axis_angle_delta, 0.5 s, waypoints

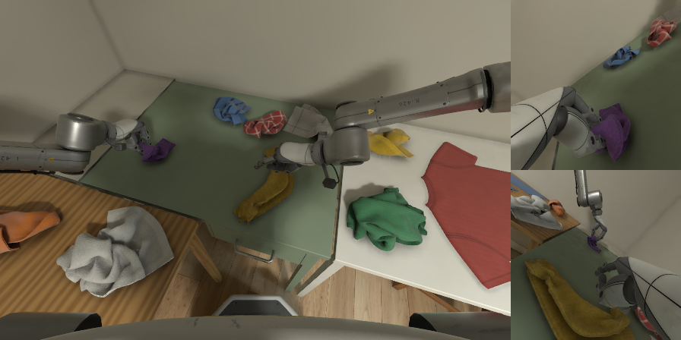R 520 -71 841, 10 21 -97, 42 88 24, 0, tips 27 86 102, 31 119 131, 5 43 70, -11 41 64. L 643 377 829, 12 -3 -99, -96 25 -12, 9, tips 15 -31 136, 26 -56 136, 7 -57 137, -12 -52 132. Base. Head 0 53. Camera 130 1 1389, 59 0 -80, 0 -100 0

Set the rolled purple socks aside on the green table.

right position: 0.0 0.0 0.0; rotation: 0.99 -0.06 0.10 0.1; thumb: 0.0 0.0 0.1; index: 0.0 0.0 0.0; middle: 0.0 0.0 -0.1; ring: 0.0 0.0 0.0
left position: 0.8 -0.6 1.4; rotation: 0.30 0.95 -0.10 17.8; gripper: 0.0; thumb: 0.7 -4.7 -2.2; index: -0.7 2.6 -1.3; middle: -0.2 1.7 -0.9; ring: 0.0 0.0 0.0
base: 0.0 0.0 0.0
head: 0.1 0.1
